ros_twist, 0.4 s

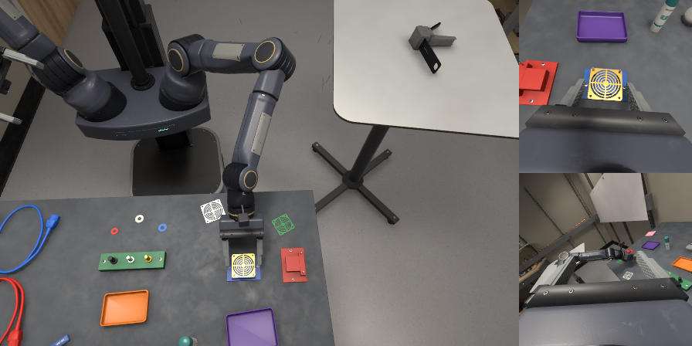R 388 -109 392, 48 87 -7, 78 -46 -41, 110. L 699 272 26, 73 -10 -67, -14 -99 0, 73. Camera 917 275 847, -50 9 -86, 18 98 0

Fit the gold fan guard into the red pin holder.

right_twist: {linear: {x: 0.000, y: 0.000, z: 0.000}, angular: {x: 0.00, y: 0.00, z: 0.00}}
right_gripper: {position: 0.110}
left_twist: {linear: {x: -0.001, y: 0.000, z: -0.002}, angular: {x: -0.02, y: -0.01, z: 0.00}}
left_gripper: {position: 0.033}
